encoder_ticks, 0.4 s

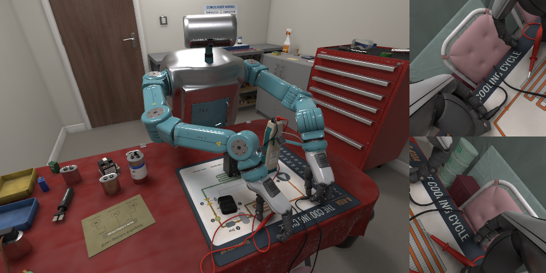R joints 102 17 -77 57 59 -62 27, 775 -120 19, 1 -5 -100, 97 25 0, 49, tips 14 18 125, 21 80 126, 4 82 126. L joints 98 10 -69 59 49 -70 35, 750 58 18, -3 1 -100, -98 19 3, 9, tips 15 -34 125, 21 -57 125, 4 -59 125. Torso joints 95. Base. Camera 1030 -410 494, -79 35 -51, 42 91 -3
3210,2240,1168,2692,2717,1347,2355,49,14,18,125,21,80,126,4,82,126,3159,2161,1267,2716,2606,1252,2450,9,15,-34,125,21,-57,125,4,-59,125,95,0,0,2048

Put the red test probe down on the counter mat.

3206,2243,1166,2695,2716,1349,2355,81,17,-8,121,21,88,125,4,88,125,3159,2161,1267,2715,2607,1252,2451,49,15,-11,123,21,-84,124,4,-77,125,95,0,0,2048
